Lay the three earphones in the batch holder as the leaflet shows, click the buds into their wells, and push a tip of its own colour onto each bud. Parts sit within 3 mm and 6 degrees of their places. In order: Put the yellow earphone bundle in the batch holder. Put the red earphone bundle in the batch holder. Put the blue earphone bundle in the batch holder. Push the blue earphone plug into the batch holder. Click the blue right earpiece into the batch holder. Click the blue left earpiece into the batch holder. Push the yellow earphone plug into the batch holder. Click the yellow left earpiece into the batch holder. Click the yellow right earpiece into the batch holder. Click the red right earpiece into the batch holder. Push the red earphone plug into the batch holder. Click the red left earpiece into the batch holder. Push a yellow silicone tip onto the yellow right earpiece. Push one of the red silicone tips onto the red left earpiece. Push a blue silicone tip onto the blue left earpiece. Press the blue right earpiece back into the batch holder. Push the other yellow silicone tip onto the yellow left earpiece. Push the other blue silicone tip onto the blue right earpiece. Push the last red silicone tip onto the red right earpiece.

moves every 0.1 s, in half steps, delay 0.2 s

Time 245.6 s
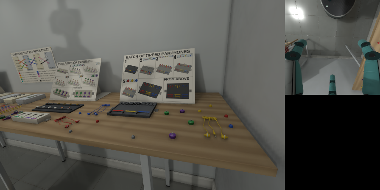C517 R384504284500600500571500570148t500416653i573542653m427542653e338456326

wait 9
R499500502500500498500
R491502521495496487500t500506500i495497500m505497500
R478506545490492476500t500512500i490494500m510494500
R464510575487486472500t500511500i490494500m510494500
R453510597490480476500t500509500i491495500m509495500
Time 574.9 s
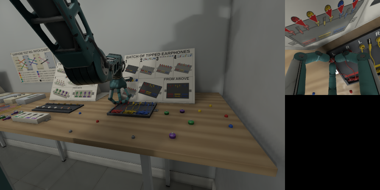C517 R463561417500600500524500403017t500483636i514508635m486508635e463503334

hold
Ri502501501
hold
hold
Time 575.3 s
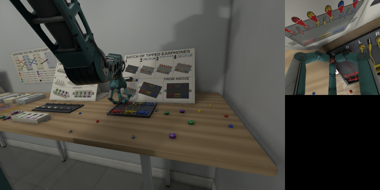C517 R463561417500600500524500403017t500483636i514508635m486508635e463503334

R502496500
R502494500
R500490500
R500488498
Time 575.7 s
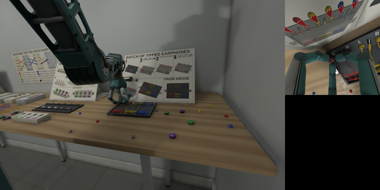C517 R463560417500600500524500403017t500483636i515509636m486508635e463503334

R500488498i499500500m499500501
R500488500t500500501
hold
R500496500
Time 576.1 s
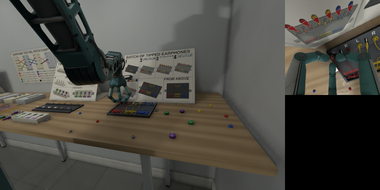C517 R463558417500600500524500403018t500482636i515509636m486508636e463503334

hold
hold
hold
hold
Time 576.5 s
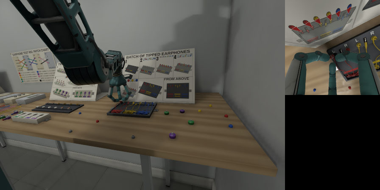C517 R463557417500600500524500403018t500482637i515509636m485508636e463503334

hold
R499488494
R497478488
R495478487
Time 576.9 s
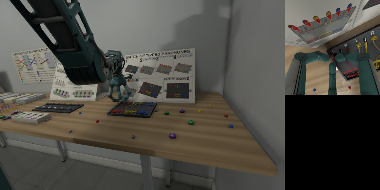C517 R463557417500600500524500403018t500482637i515509636m485508636e463503334

R495486487
R498492492
hold
R500500500
